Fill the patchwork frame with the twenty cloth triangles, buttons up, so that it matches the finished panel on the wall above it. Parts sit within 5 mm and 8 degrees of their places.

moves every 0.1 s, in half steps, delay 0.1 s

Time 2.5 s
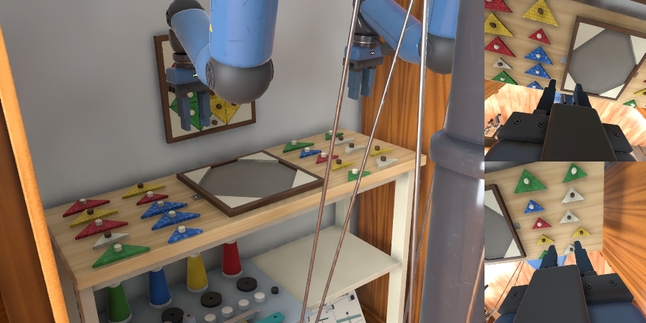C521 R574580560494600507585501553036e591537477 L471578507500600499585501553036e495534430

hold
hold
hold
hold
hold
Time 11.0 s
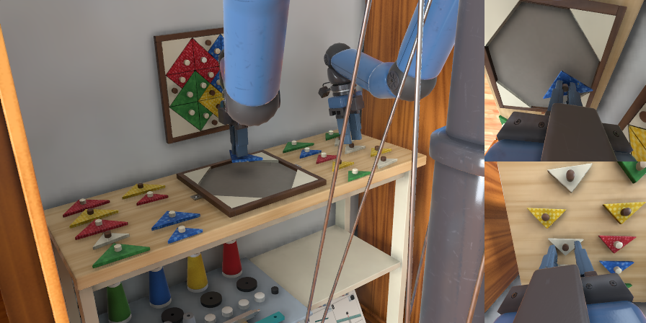C521 R570615570514598484425500434036e585556503 L494607538499600499446500584012e501550459

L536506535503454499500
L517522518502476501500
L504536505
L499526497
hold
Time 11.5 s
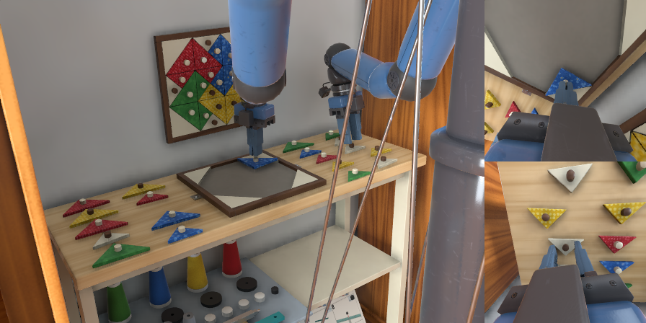C521 R570615570514598484425500434036e585556503 L502612546499600499419500559000e504544467

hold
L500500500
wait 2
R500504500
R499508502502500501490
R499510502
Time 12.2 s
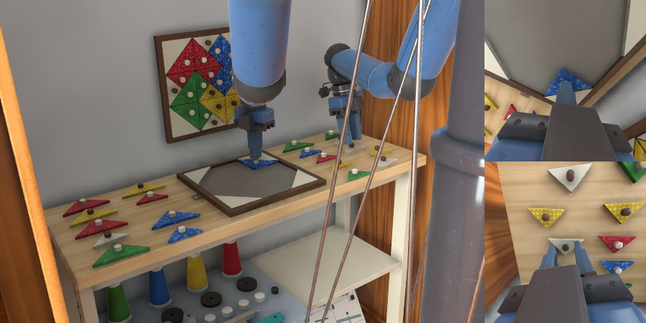C521 R570615570514598484425500434036e585556503 L502613546500600500419500559000e504544467

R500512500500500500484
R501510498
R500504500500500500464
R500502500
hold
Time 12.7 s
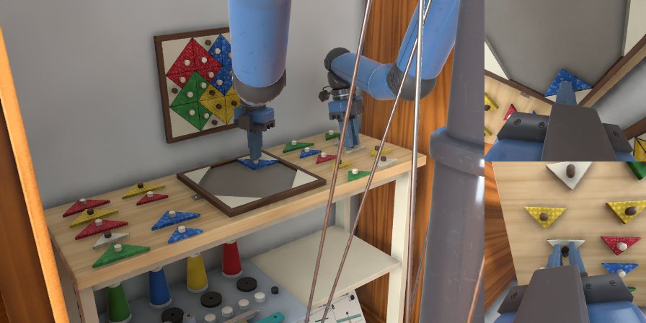C521 R570618570514598484425500434013e585556503 L502613546500600500419500559000e504544467

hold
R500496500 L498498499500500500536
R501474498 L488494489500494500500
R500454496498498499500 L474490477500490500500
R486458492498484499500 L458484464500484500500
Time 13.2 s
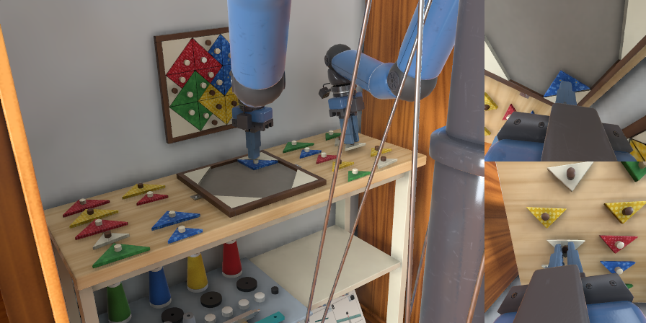C521 R570614570514598485425500433013e585556503 L500613545500600500418500557000e503545466

R467472489500464500500 L444480452500478500500
R449480486500442500500 L435486444500474500500
R433482482500426500500 L429494439500472500500
R420486480500414500500 L425496437499472502500
R415492477500406500500 L427496438499472502500
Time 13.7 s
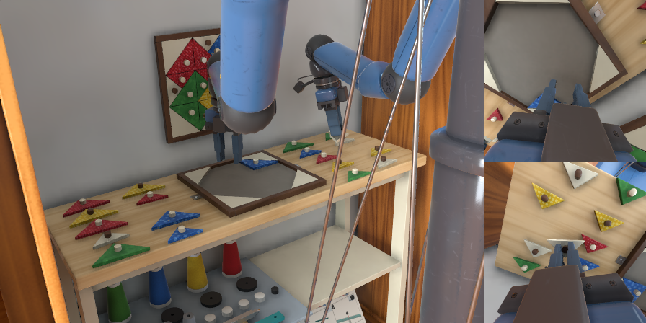C521 R559607567519598491459500409013e581557500 L485609532500600500408500539036e498553453

R410496477499404502500 L429498439500472500500
R409498476499404502500 L427498438498472499500
R409498476500404500500 L427498438498472499500
R408498477500402500500 L427500438499472502500
R408500477499402502500 L427500438499472502500
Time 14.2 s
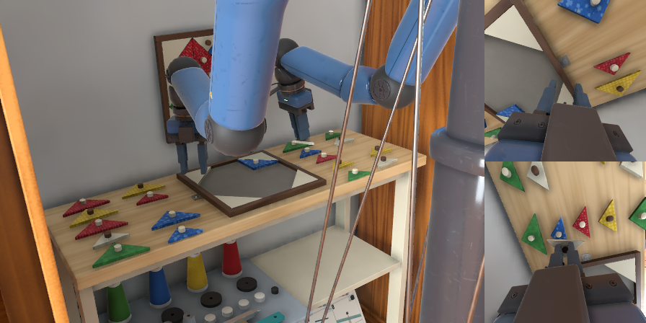C521 R532606560518598511554500416013e574558493 L463609514500600500401500511036e493558441

R407500475499402502500 L427500438500470500500
R407500475499404502500 L427500438500470500500
R405502474499404502500 L427502438499472502500
R405502474500404500500 L429502439499472502500
R406504472500404500500 L427504438500472500500
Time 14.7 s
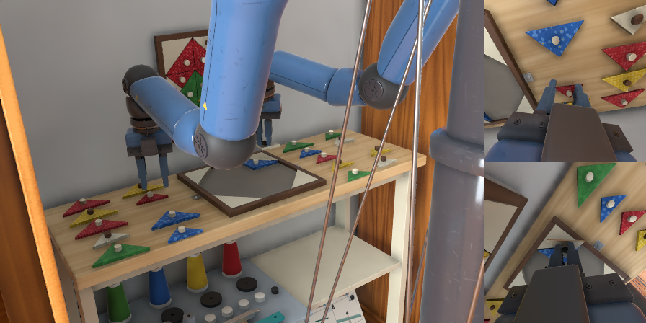C521 R508606554503598520599500484013e567556490 L444609498500600500401500485036e489561433

R412504473499408502500 L427506438500472500500
R421504473499418502500 L429510439499472502500
R438502480499436502500 L435516444499474502500
R457506486500454500500 L441520450500478500500
R477522492500474500500 L455518462500482500500
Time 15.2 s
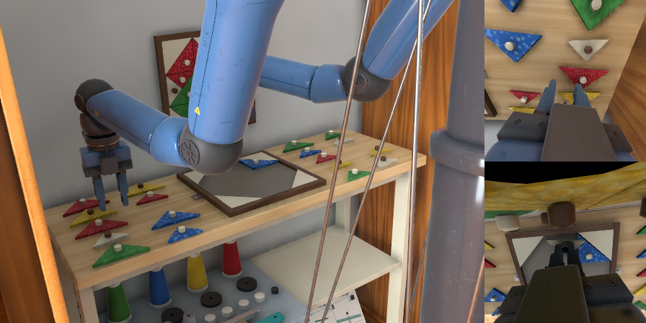C521 R485608547487598516578500563013e559552492 L423612480500600500409500458036e484561428

R493536496 L467512473499488502500
R502526501 L483506486499494502500
hold
hold
hold
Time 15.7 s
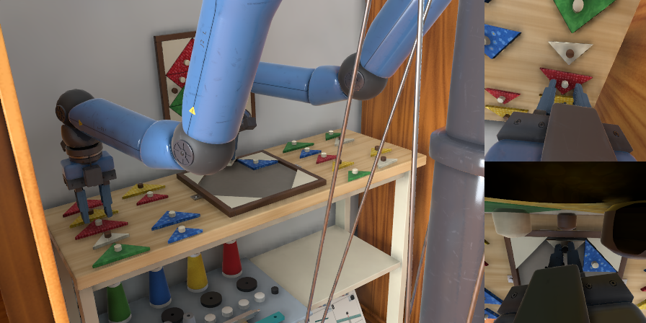C521 R483613546486598515573500568013e557552492 L417615475500600500413500451036e481560427

R500508500 L501504498
R500516500 L501510498500500500490
R500512504500498500500 L500514500
R499506506 L500512500500498500484
L500508500
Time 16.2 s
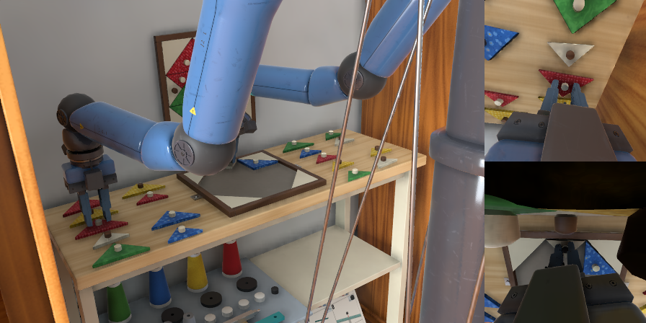C521 R483616547486598515573500569013e557551493 L417617475500600500413500451021e481560427

R500502500500500500510 L500504500500500500480
hold
R500500500
hold
R500496500 L500496500
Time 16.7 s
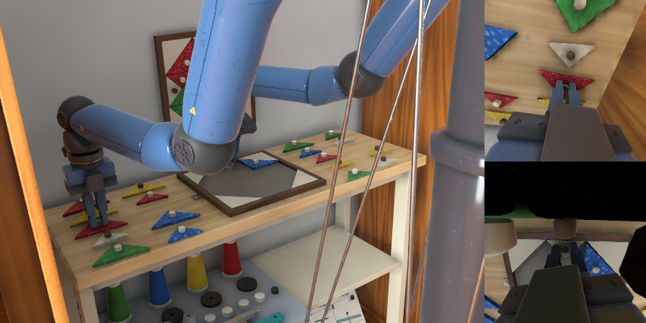C521 R483616547486598515573500569023e556551493 L417618475500600500413500451012e481560427

R500476500 L500474500
R502458501500500500514 L504452502500504500500
R513468505498502499500 L514456512500516500500
R527488510496504498500 L529470527500532500500
R540496515497504496500 L548478546500552500500
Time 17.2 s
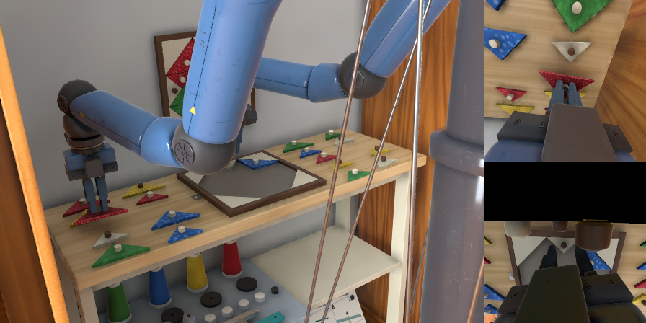C521 R484610548486598514573500568037e557551493 L418610476500600500411500455012e481560427

R553494520497506496500 L563482559500570500500
R563494523496508495500 L572488569500584500500
R567496523494508494500 L578492574498590499500
R568496521494508494500 L582496576501592498500
R569498524494508494500 L582498576501594498500
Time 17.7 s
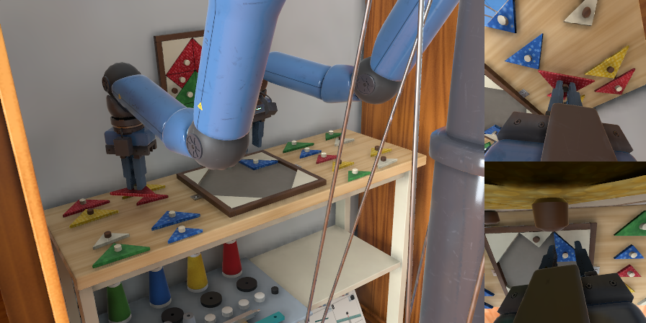C521 R500609553491599511577500563037e564554494 L438606495499600499405499530012e486560432

R568500525494508494500 L582500576501594498500
R569500524494506494500 L582500576500594500500
R569500524495506497500 L581502578500594500500
R567502523495508497500 L580504575501592498500
R568506521494508494500 L576504570501586498500
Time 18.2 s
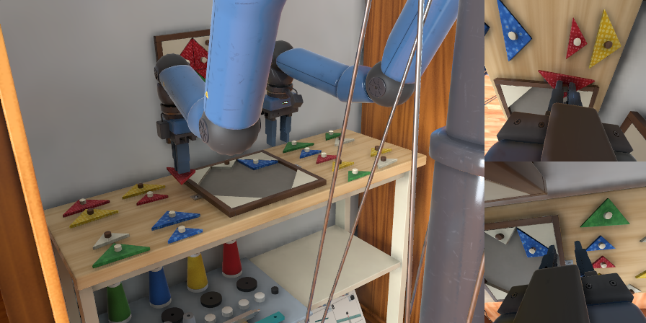C521 R517609559495600506581500558037e572557495 L458607514499600499456500590012e491558441

R566508522494508494500 L568506564500578500500
R559514521496508495500 L552504551500562500500
R551522519496506495500 L537506536501544498500
R539522512496504498500 L518522517501522498500
R527514508498502499500 L505538503
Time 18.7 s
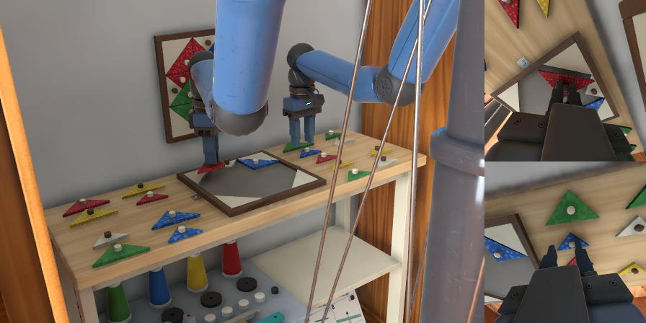C521 R536613565500600500585500552037e577557497 L475609530500600500522500598012e494553452

R514508503 L501526498
hold
L498500499
hold
L500500500
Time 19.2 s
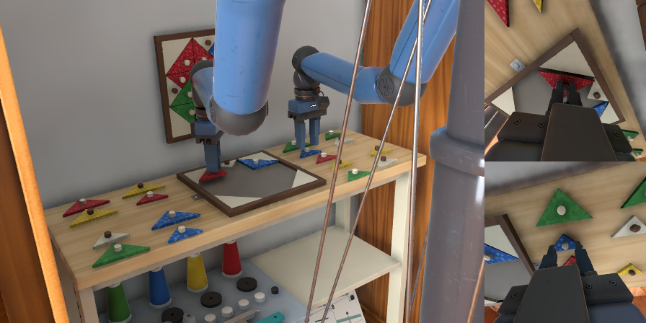C521 R538615566500600500586500552037e578557497 L475614530500600500523500597012e494553452

R500502500 L500500500
R500504500 L498504499
R500506500 L498510499
R498506499501500498490 L500512500
R498508499 L497508501
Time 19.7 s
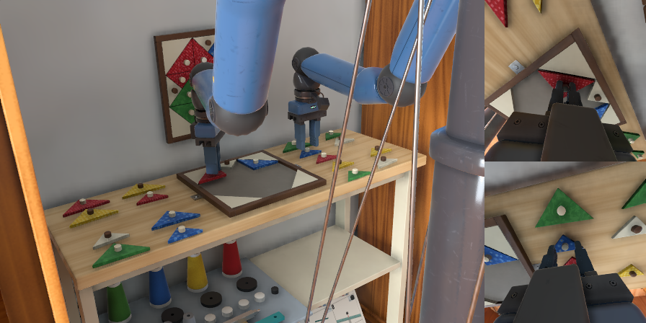C521 R538616566500600500586500552037e578557497 L475615530500600500523500597012e494553452

R500510500500500500484 L496506503
R502508501 L496504503
R500506500500502500464 L499500502500500500510
R500502500
hold
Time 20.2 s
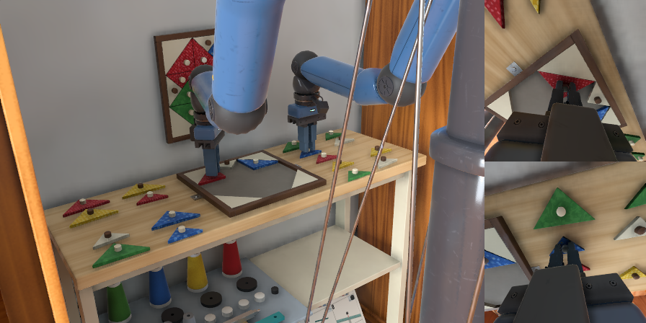C521 R538618566501600500586499551013e578557497 L475616530500600500523500597012e494553453

hold
hold
L500500500
R500496500 L500496500
R500476500 L500474500
R498454499499496502500 L499456497500500500514
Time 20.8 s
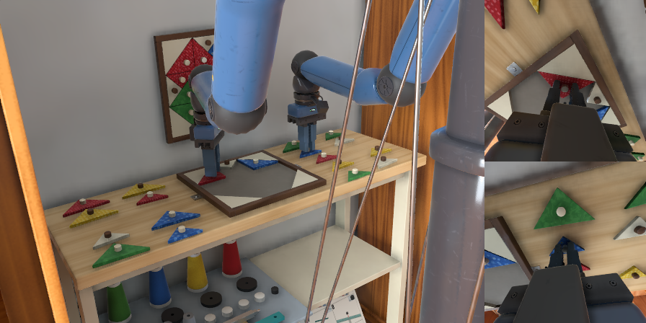C521 R538617566501600500586499551012e578557497 L474616530500600500523500597022e494553453

R488456493499488502500 L489468483500504500500
R475468487500476500500 L475488462500508500500
R457476479500458500500 L459496441501512503500
R440480472500442500500 L445494425501516503500
R429488466500432500500 L437494411501518503500
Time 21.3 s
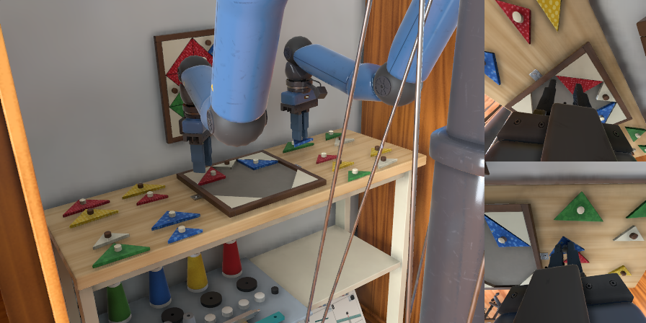C521 R533608564500600500575500566012e576557497 L469610523499600500528500596036e493556446

R424494464500428500500 L432496407501520503500
R421496462500426500500 L432498404499522502500
R421498462500424500500 L432498404500522504500
R422502463499424502500 L432500404500520504500
R424502464499426502500 L432502404501520503500
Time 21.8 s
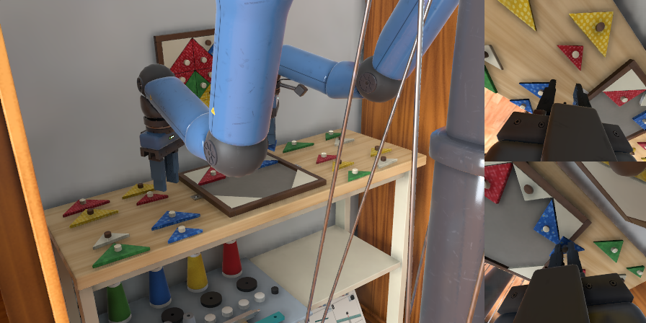C521 R510606553501600500508500600012e567554496 L449609495497600502548500588036e493562429

R428504465500430500500 L430504403501522503500
R435506469500436500500 L431506406500520504500
R450506475499450502500 L437514411500518504500
R464508483499464502500 L444522422499518502500
R481522492500482500500 L457522440499514502500
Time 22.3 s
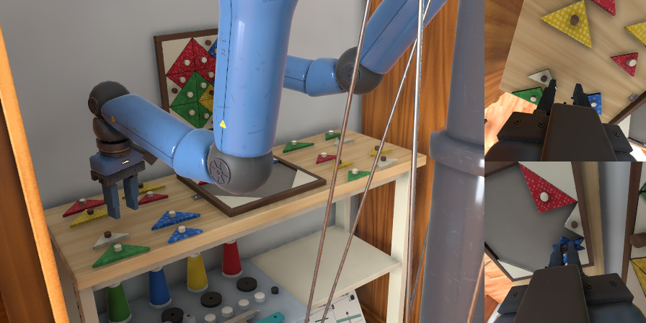C521 R492608545500600500452501588012e556550496 L431611469495600504564500577036e495564417

R496538498500494500500 L470520459501508503500
R500528500 L485512481499504502500
L496504495
hold
hold
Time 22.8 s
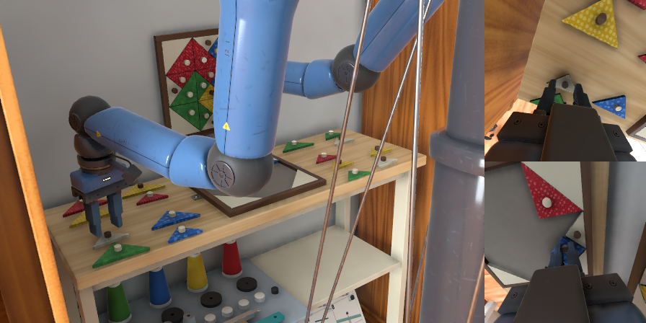C521 R491614544500600500447500585012e555548497 L425615462495600504568501573036e494564415

R504498497500504500500 L500500500
R504500497500506500500 L500502500
L500504500
R501502498 L500504500
R500508500 L500504500
R500512500 L500504500501500498490
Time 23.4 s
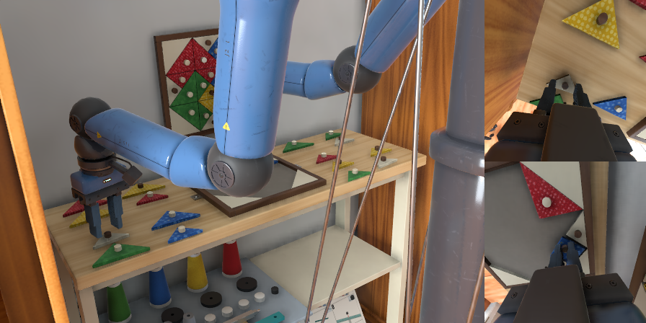C521 R491614544500600500449500586012e555549496 L425615462495600504568501573036e494564415

R501510503 L502508501
R500506504 L501510498500500500484
R500502504 L501508498
R501502503500500500510 L500506500502500501469
hold
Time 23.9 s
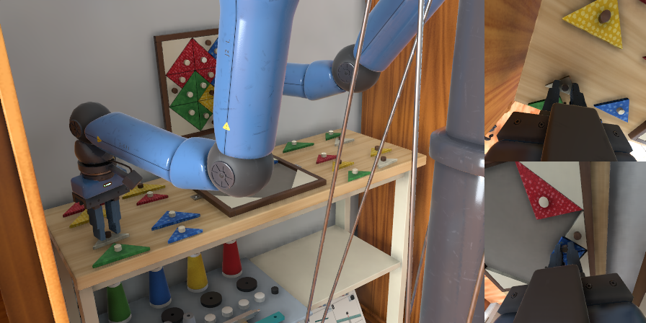C521 R491616544500600500449501586012e555548497 L425617462495600504568500573024e495565415

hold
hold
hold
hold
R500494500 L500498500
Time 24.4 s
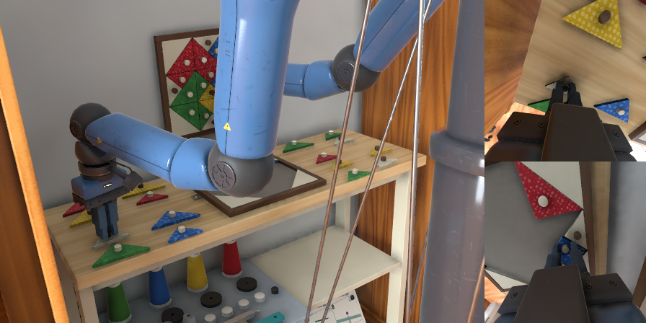C521 R492616545500600499450501586022e555548497 L425618462495600505568500573012e495565415

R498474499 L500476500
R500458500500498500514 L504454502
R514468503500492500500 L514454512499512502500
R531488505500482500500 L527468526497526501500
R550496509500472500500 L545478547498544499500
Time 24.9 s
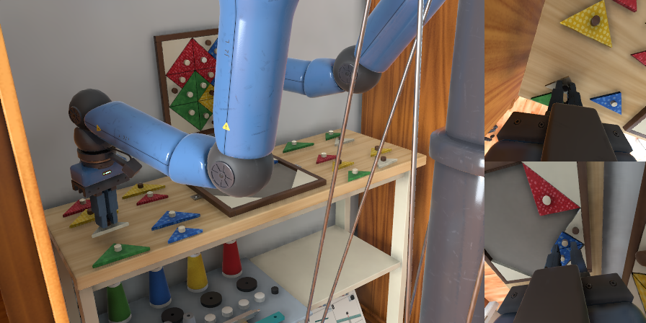C521 R492610545500600500447500585027e556549496 L426610463494600505571500571012e495565415

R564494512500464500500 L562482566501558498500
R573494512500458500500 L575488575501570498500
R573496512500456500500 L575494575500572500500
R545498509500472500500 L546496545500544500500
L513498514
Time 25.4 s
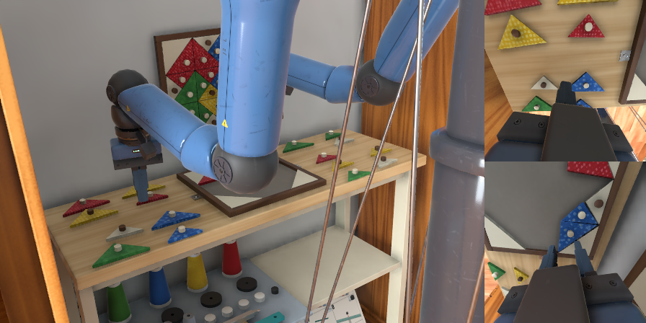C521 R510609548500600500421500562036e567556493 L443606480498600506597501523000e496564418

R498500499
R498500499500500500500 L496502498500500500536
L489506487500490500500
L478514474500474500500
L458520457500456500500
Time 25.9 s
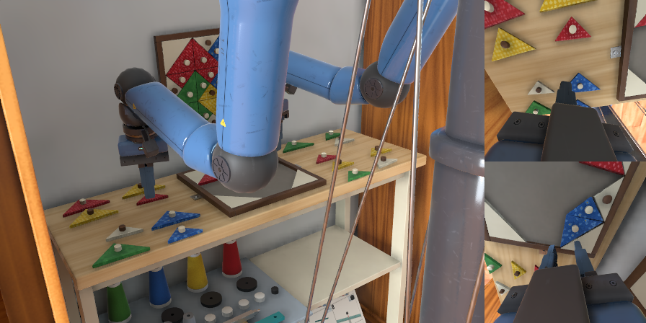C521 R511609548500600500419500559036e569556493 L444607481498600506598501520001e496564418

L443526442500442500500
L447528446500448500500
L462528461502464501500
L479520480502480501500
L495514493
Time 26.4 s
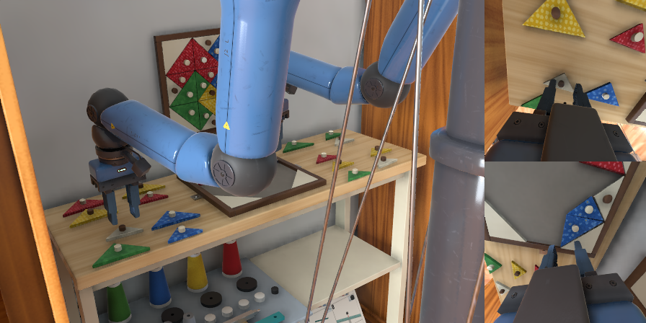C521 R511609548500600500419500559036e569556493 L433613470496600505583500556036e496565416

L500510500
L502510501500500500490
L502510501
L500508500500500500484
L500504500
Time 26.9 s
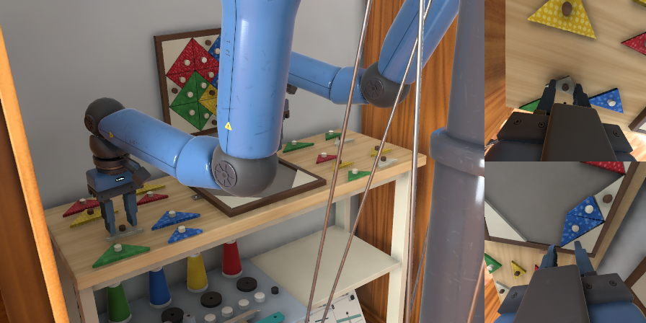C521 R511609548500600500419500559036e569556493 L431617468496600506579500561036e496565415

L500502500500500500472
hold
hold
hold
hold
R507500499500496500500 L500480500
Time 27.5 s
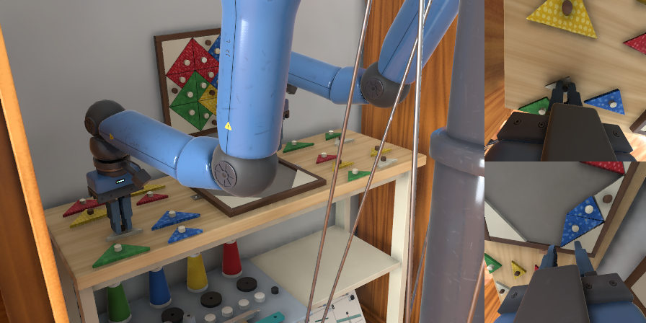C521 R511609548500600500419500559036e569556493 L431618468496600506579500561012e496565415

R518502501500490500500 L500454500499502502500
R530502503500482500500 L510450510499512502500
R542500507500476500500 L527464526498524499500
R547498510500472500500 L546476545498542499500
R552498510500470500500 L562482566500562500500
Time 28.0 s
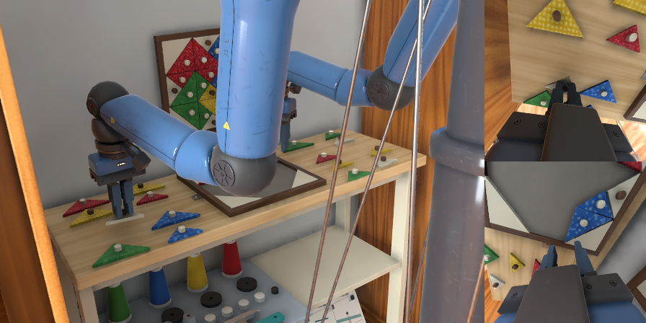C521 R516609549500600500414500550036e572558491 L433610470496600506583501556012e496565416

R553498511500468500500 L578488579501576498500
R553498511501468498500 L586494585501582498500
R553498511501468498500 L590498590501586498500
R553502508500468500500 L590502590501588498500
R552504510500468500500 L584504584501582498500
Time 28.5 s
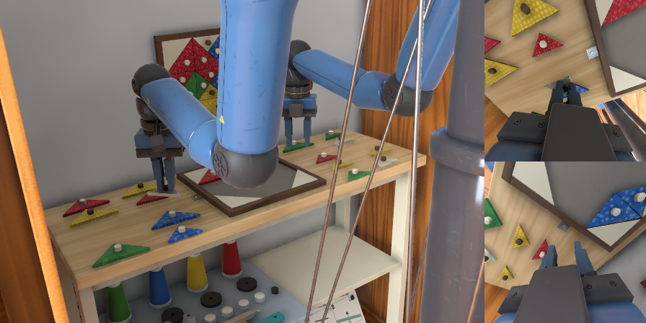C521 R532608552500600500402500520036e579561488 L455606492500600506599501486012e496564422

R552506510500470500500 L577506576501576498500
R547514510500474500500 L562506563501562498500
R539522508501476498500 L546506545501544498500
R528522504501482498500 L525520525501524498500
R519518503500488500500 L509538509
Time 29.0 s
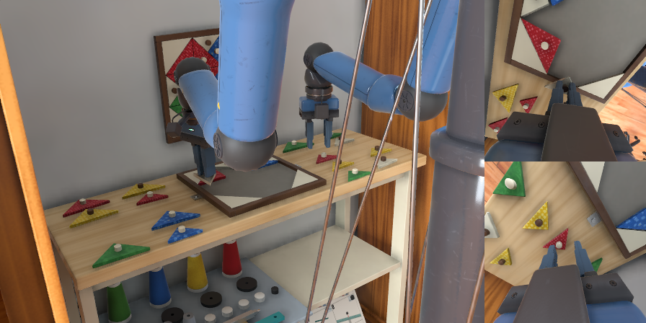C521 R545612554500600500400500492036e585562485 L474608510505600504571500429012e497562433

R511510501 L500532500
L499512497502500501500
hold
hold
R500504500 L502500501
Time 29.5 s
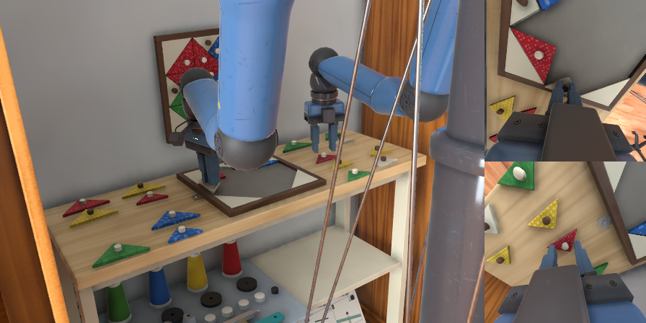C521 R548614555500600500401500487036e586563485 L475614511505600505568500427012e497562433

R499506502501500498500 L504502502
R499506502 L502508501500498500500
R499508502500500500490 L500512500
R499510502 L498510499
R500510500500500500484 L496506498
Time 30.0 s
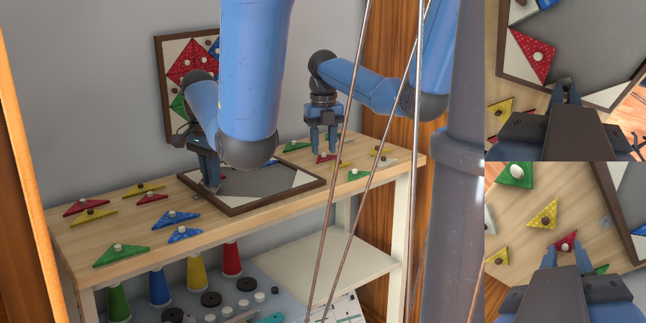C521 R548616555501600500401501487036e586562485 L475615512505600505569500427012e497562433

R501508498 L496504498
R501504498500500500464 L498502499500500500510
R500502500
hold
hold
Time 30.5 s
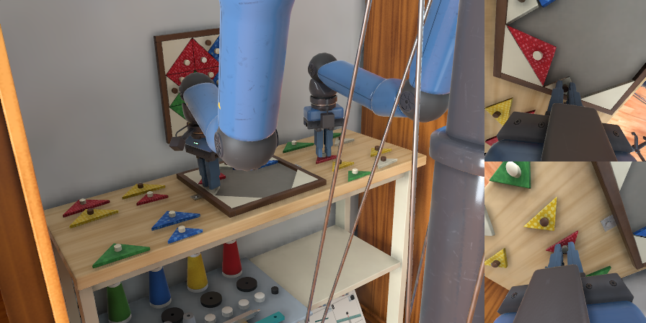C521 R548618555501600500401501487013e586562485 L475616511505600505569500427016e497562433

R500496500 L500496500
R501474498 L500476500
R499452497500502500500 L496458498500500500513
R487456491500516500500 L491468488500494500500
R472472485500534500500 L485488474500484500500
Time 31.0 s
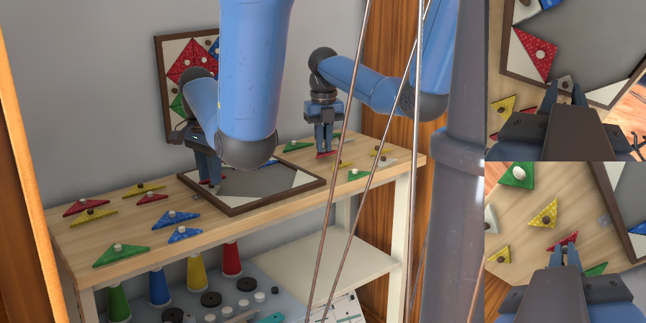C521 R547612555500600500401500488013e586562485 L474612511505600505569500427035e497562433

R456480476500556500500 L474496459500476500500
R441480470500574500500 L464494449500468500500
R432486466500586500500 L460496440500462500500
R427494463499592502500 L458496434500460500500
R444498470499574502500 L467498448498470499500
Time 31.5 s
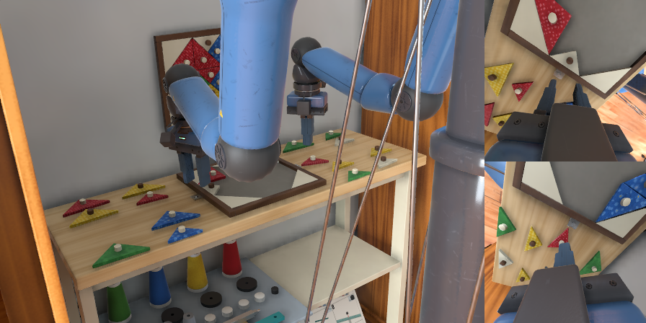C521 R534607548501600500410501543000e582562485 L467609500504600506585500447035e498564424

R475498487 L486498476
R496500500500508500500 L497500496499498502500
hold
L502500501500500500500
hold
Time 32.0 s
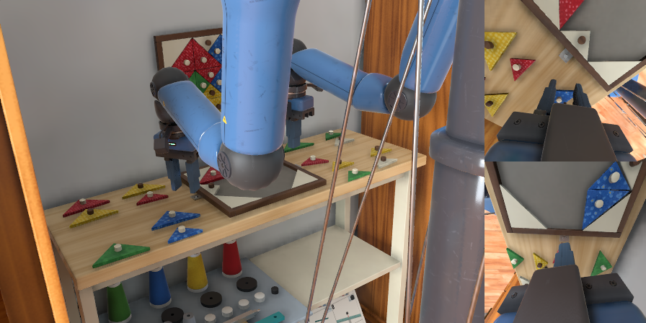C521 R527606544501600500429500570000e579561485 L462609493503600506591500459035e499564420

hold
R513506505500488500536
R529516513500474500500
R545522522500460500500
R555524525500450500500
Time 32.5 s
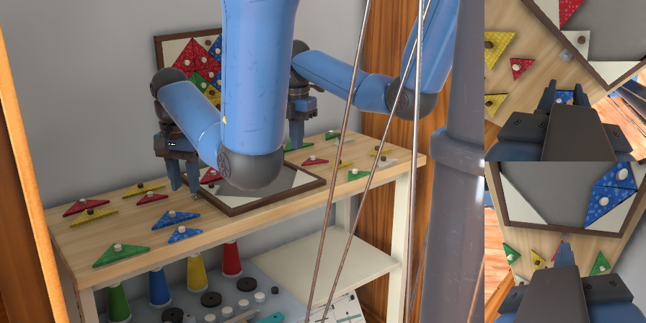C521 R530608546500600500423500563000e580562485 L462609493503600506591500459035e499564420

R546526520500458500500
R529524513500474500500
R515518506500488500500
R504512500
R500510500
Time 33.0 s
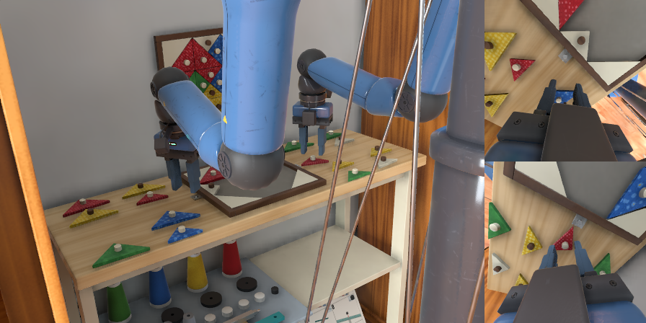C521 R540614550500600500407500537036e584562484 L462609493503600506591500459035e499564420

R500510500500500500490
R500510500
R500508500500500500484
R500506500
R500502500502500501480
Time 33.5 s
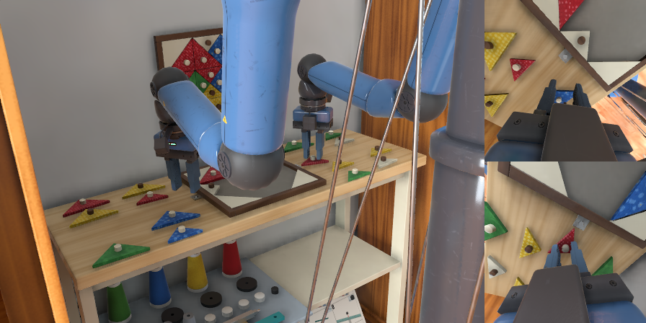C521 R540617550500600500407500536024e584562484 L462609493503600506591500459035e499564420

hold
hold
hold
R500496500 L499500497
R499474497 L494500490500494500500
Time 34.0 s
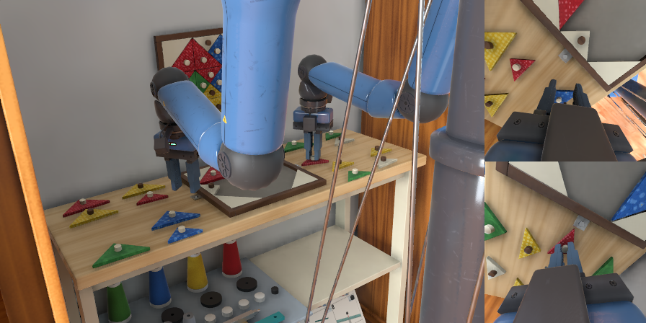C521 R540618550500600500407500536012e584563484 L462609493503600506591500459035e499564420

R497452496500502500500 L485502481500488500500
R487456491498516499500 L479502468500480500500
R472472485498536499500 L474500456500474500500
R455480478500558500500 L469498449500470500500
R441480470500574500500 L465496447500468500500
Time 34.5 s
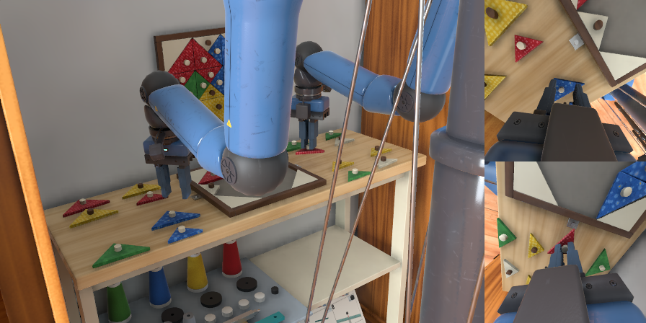C521 R536609548500600500416500554012e583562484 L457609485502600507597500475035e500565416

R432486466500588500500 L464496444499466502500
R427494463500596500500 L464496444499466502500
R425496462500598500500 L466500445500468500500
R424496464499598502500 L465500447500468500500
R426498464499598502500 L464502444500466500500
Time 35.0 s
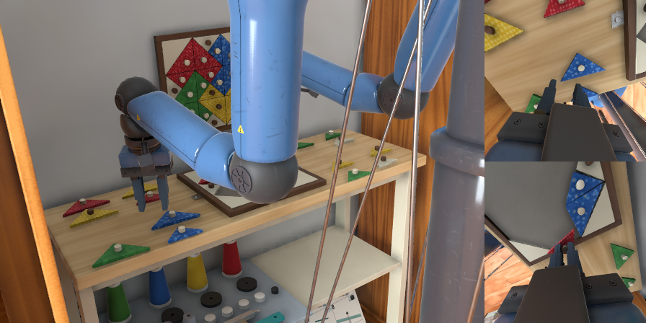C521 R516606538501600500485500599012e575560485 L447609470500600508600500506035e503565411

R425500462500600500500 L464502444499466502500
R425500462500598500500 L465504447497468501500
R427500463501598503500 L465508447498468499500
R427502463501598503500 L469516452500470500500
R427504463499598502500 L475520457499476502500
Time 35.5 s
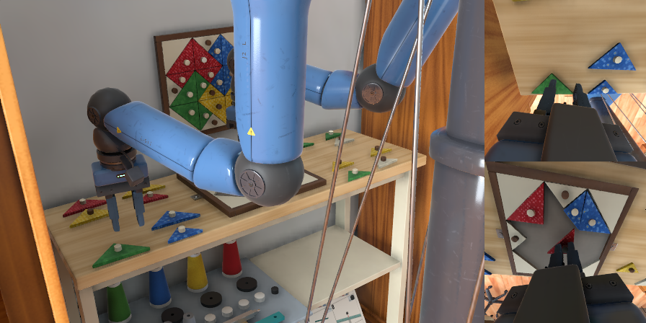C521 R496606528500600500571499571012e564557486 L437610455498600507593500537035e505565409

R429504466499592502500 L480520469499482502500
R436506467500584500500 L486516479500486500500
R450504475500566500500 L494508490
R466506484499546502500 L497502496
R484522491499526502500
